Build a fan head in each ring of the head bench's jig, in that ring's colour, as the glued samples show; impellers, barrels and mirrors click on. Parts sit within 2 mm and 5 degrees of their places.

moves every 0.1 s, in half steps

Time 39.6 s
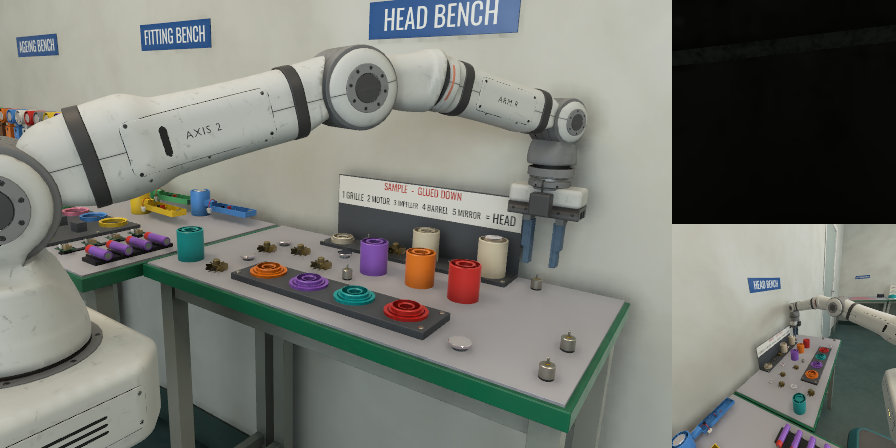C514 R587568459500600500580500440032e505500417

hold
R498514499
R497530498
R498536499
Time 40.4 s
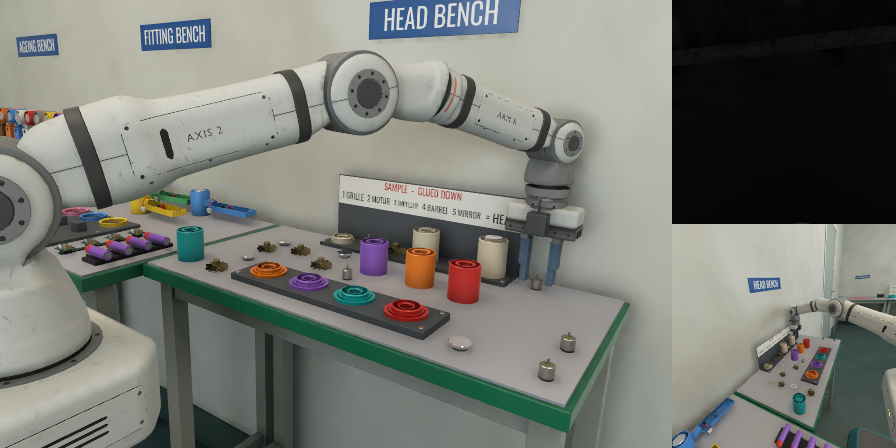C514 R587576459500600500580500440032e505501417

R502502501500500500500
hold
hold
hold
R500498500
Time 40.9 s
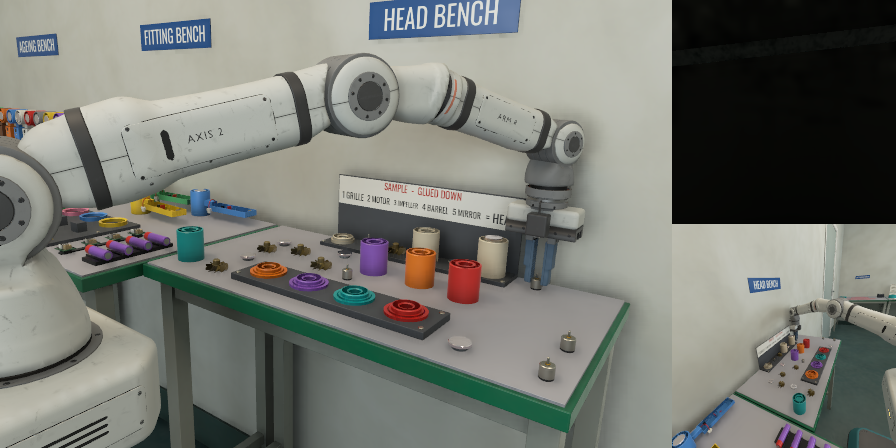C514 R587576459500600500580500440016e505502417

R500486500
R498470499
R489446495
R475432494
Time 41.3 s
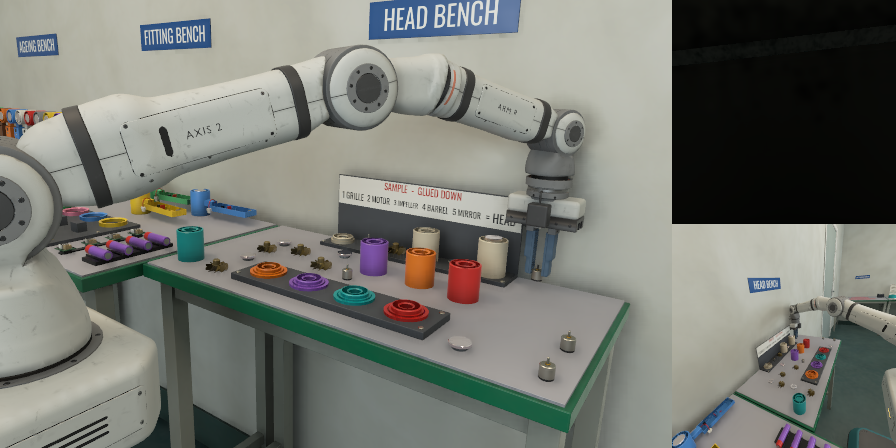C514 R586571458500600500580500440016e504498417

R449430487
R426444479
R408464473
R400484470
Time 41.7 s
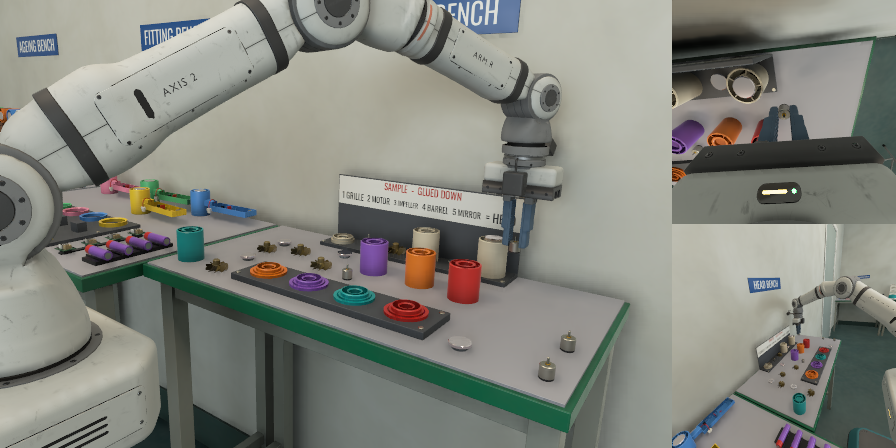C514 R575559455501600500580500440016e493474413

R398498471
R398500471
R398500471
R398500471
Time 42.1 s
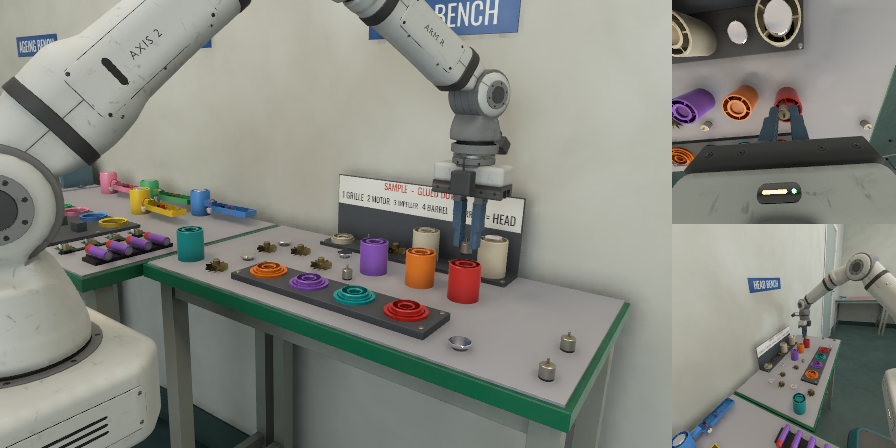C514 R551559449501600500580500440016e480456408

R398500471
R399500469
R399502469
R399508472
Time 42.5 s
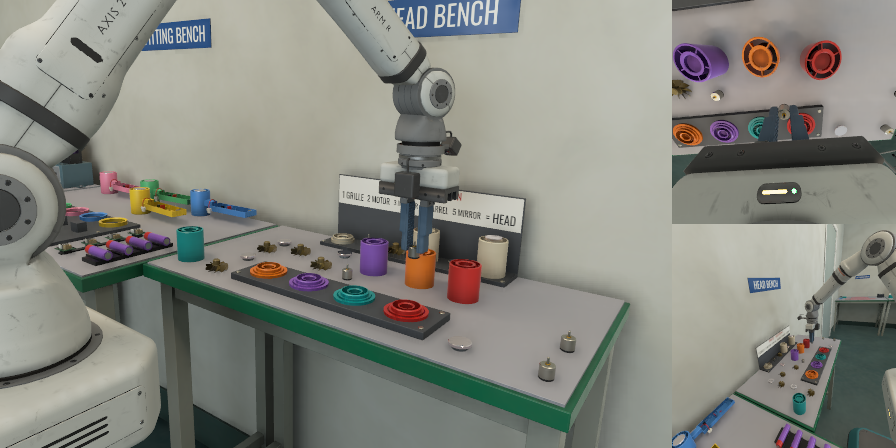C514 R532559443500600500580500440016e466445403

R401516473
R408524473
R435528480
R464530489
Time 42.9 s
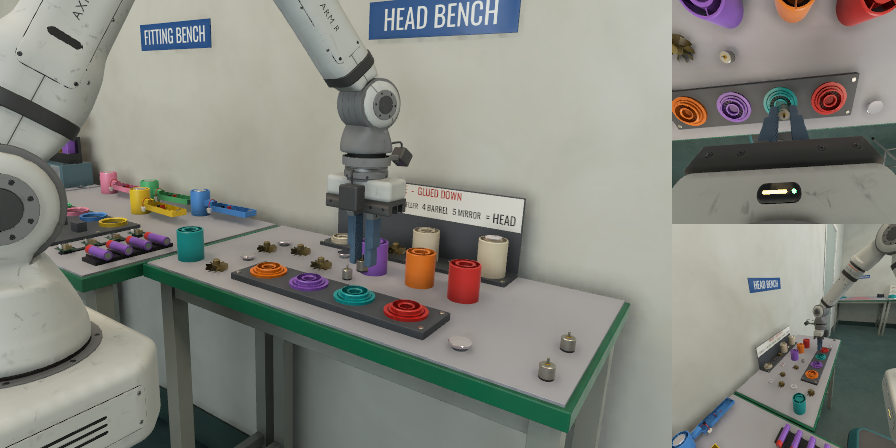C514 R512563438500600500580500440016e457439400

R488524497
R496514500
R500504500
hold
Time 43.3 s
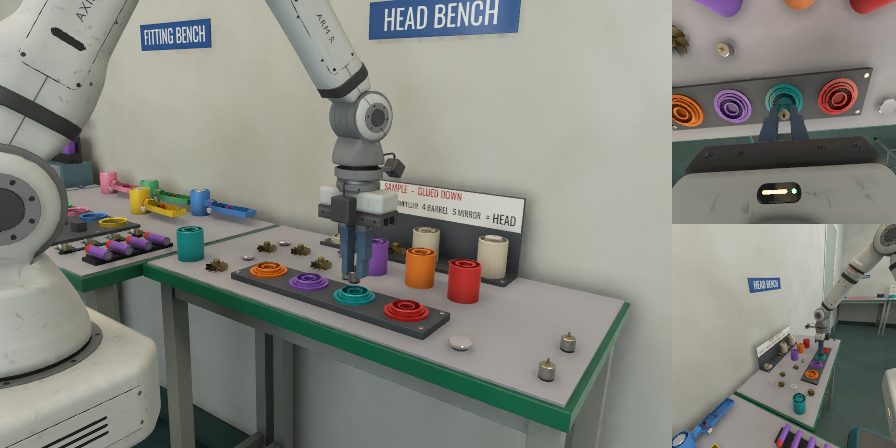C514 R509567437500600500580500440016e458440401

hold
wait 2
R502508501
R502518501
R502520501
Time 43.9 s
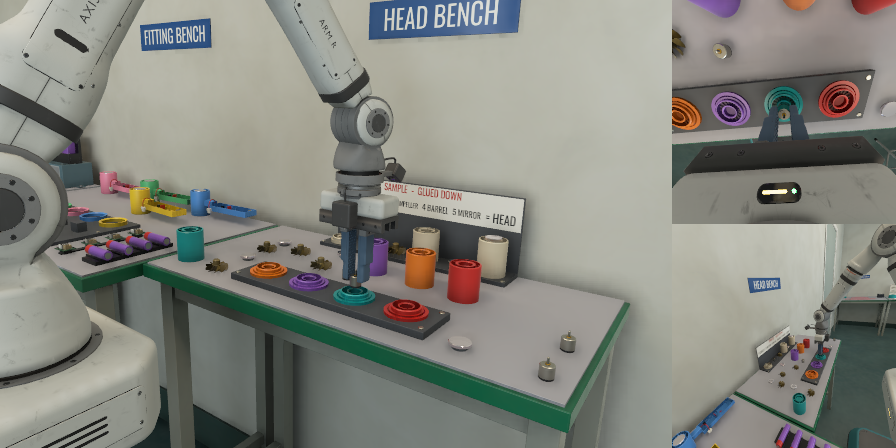C514 R510569437500600500580500440016e459441402

R500514500
R500512500
R500512500
R500510500
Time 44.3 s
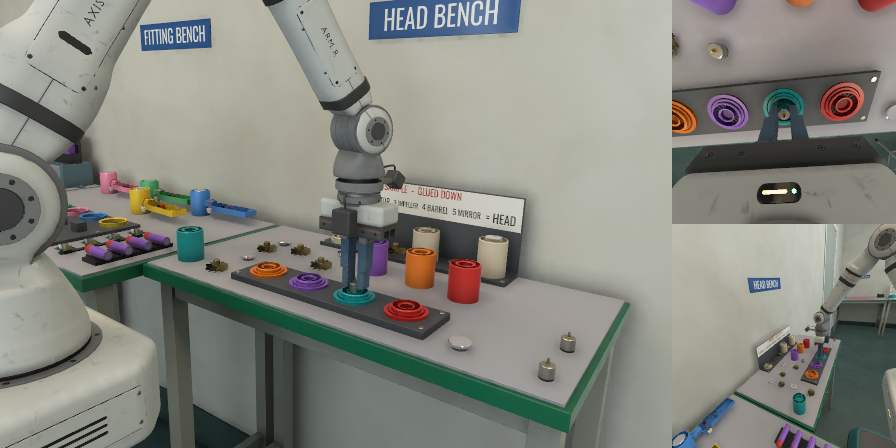C514 R510572437500600500580500440016e461442403

R500508500500500500514
hold
hold
hold
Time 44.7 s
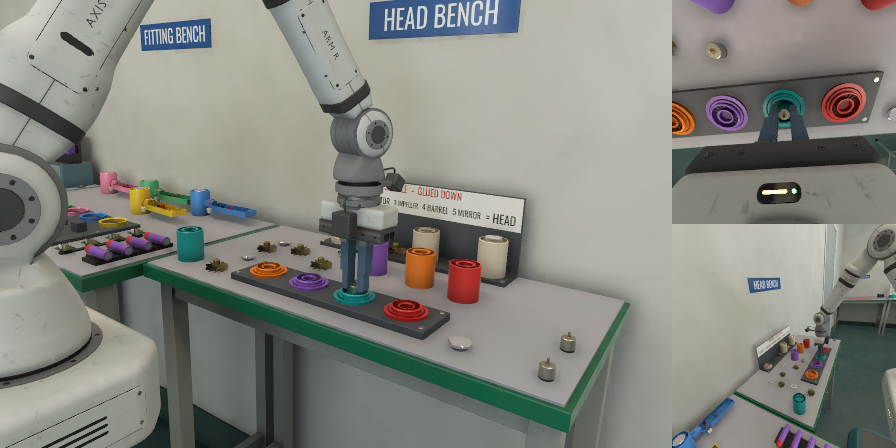C514 R510573437500600500580500440016e462442404

hold
hold
hold
hold
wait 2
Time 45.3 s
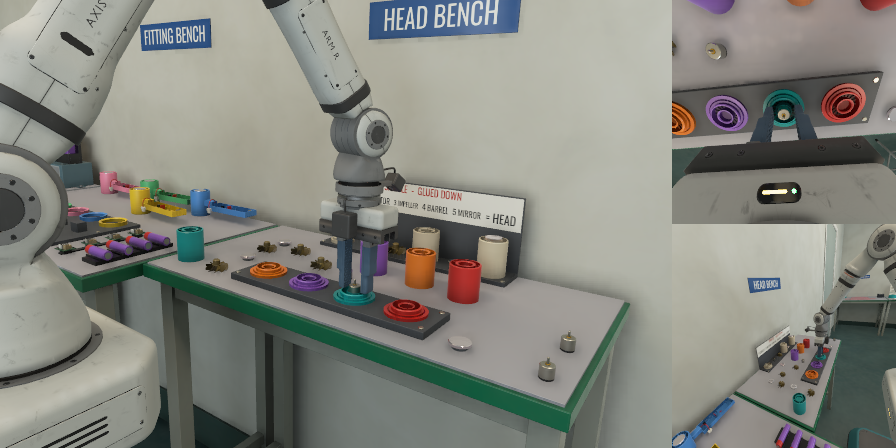C514 R510573437500600500580500440030e462442404

R500480500
R505462496500500500503
R525456476
R549462453
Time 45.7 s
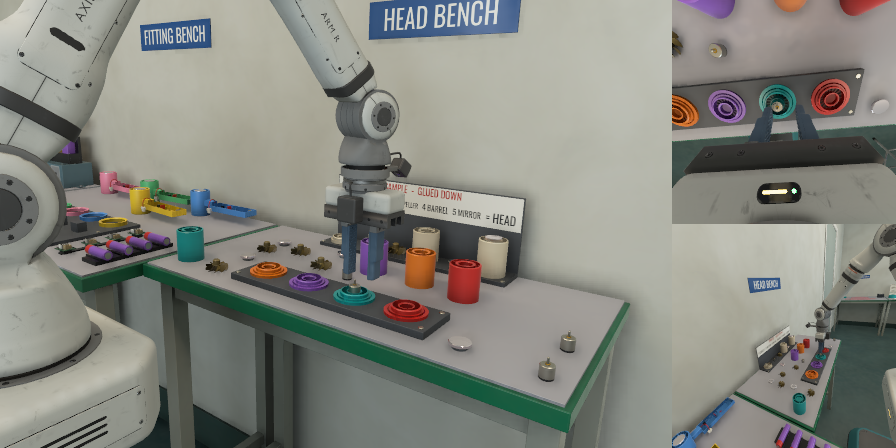C514 R513566434500600500580500440033e459440401

R570476433
R579488424
R583498420
R585500421
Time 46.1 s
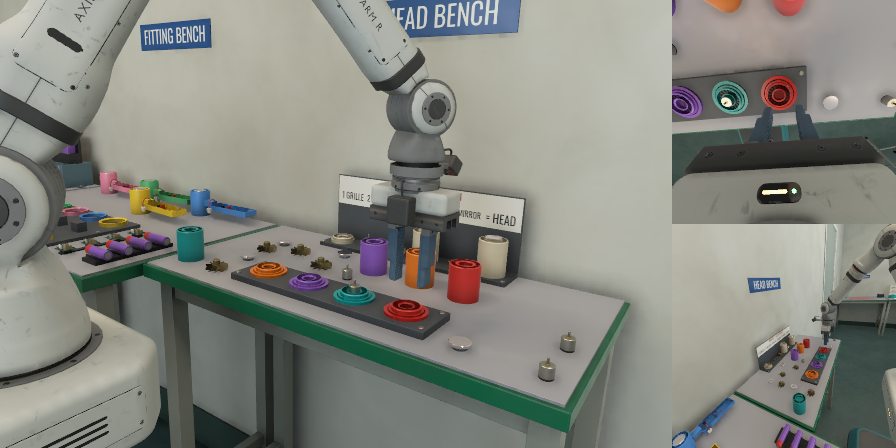C514 R530564418500600500580500440033e465441394

R583500420
R583500420
R583502420
R585504421
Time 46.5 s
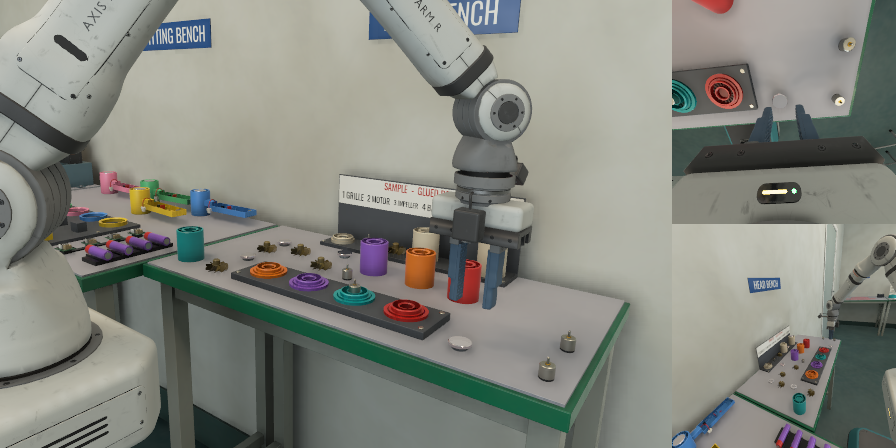C514 R547564401500600500580500440033e475446387

R583508420
R579510424
R561514441
R540516463
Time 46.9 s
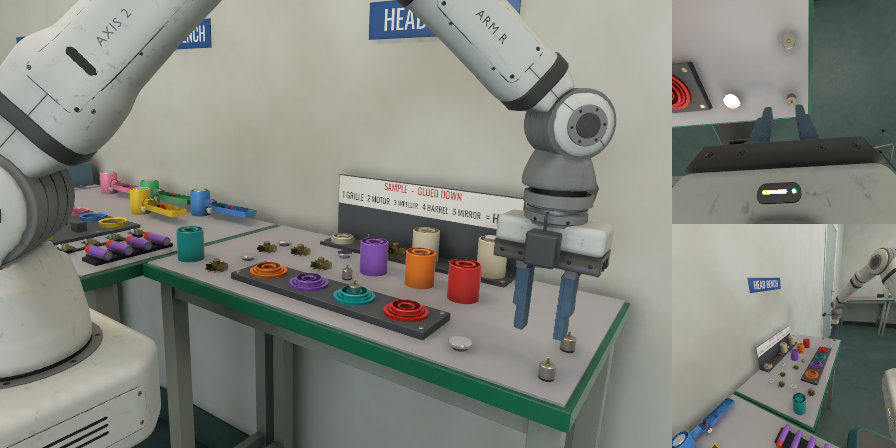C514 R562566387500600500580500440033e486454380

R519516486
R505512496
hold
hold
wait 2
